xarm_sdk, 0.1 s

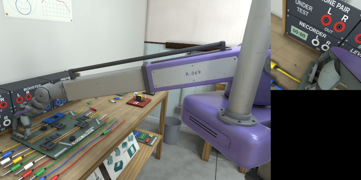R 463 759 24, -17 20 -97, 75 67 0, 36, tips 15 9 122, 15 85 123, 6 36 86, -8 31 78, -18 32 70. Base. Camera -312 568 466, 87 -37 -32, -38 -92 5
arm.set_servo_cartesian([463.0, 759.1, 24.5, 179.9, -15.2, 131.7])
arm.set_gripper_position(331)
arm.move_thumb(15.0, 9.2, 122.0)
arm.move_index(15.4, 84.7, 122.8)
arm.move_middle(6.3, 36.2, 86.2)
arm.move_ring(-8.5, 31.2, 78.2)
arm.move_little(-18.3, 32.2, 70.2)
base.move(0.0, 0.0, 0.0)

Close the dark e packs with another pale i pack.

arm.set_servo_cartesian([463.0, 759.2, 24.3, 179.8, -15.1, 131.8])
arm.set_gripper_position(260)
arm.move_thumb(14.9, 14.1, 122.0)
arm.move_index(15.4, 77.7, 122.9)
arm.move_middle(6.0, 35.9, 85.7)
arm.move_ring(-8.8, 31.3, 77.2)
arm.move_little(-17.5, 32.5, 70.6)
base.move(0.0, 0.1, 0.0)
